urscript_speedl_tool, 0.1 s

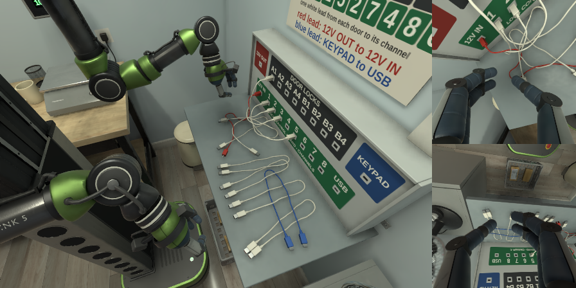R -69 490 153, 32 93 18, -50 0 87, 23, tips 0 -21 146, 12 20 147, -12 20 147. L 32 477 680, 44 85 30, -30 45 -84, 24, tips 0 21 146, 12 -20 146, -12 -20 147. Base. Camera 657, -4 76 64, 100 5 0

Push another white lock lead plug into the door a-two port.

speedl(in_tool([0.000, 0.000, 0.000, 0.00, 0.00, 0.00]), a=5) # right
rq_move(208) # right
set_thumb([0.000, 0.000, 0.000]) # right
set_index([0.000, 0.000, 0.000]) # right
set_middle([0.000, 0.000, 0.000]) # right
speedl(in_tool([-0.068, 0.057, 0.266, -0.65, -1.04, -0.55]), a=5) # left
rq_move(208) # left
set_thumb([0.000, 0.000, 0.000]) # left
set_index([0.000, 0.000, 0.000]) # left
set_middle([0.000, 0.011, 0.000]) # left
set_base([0.000, 0.000, 0.00])
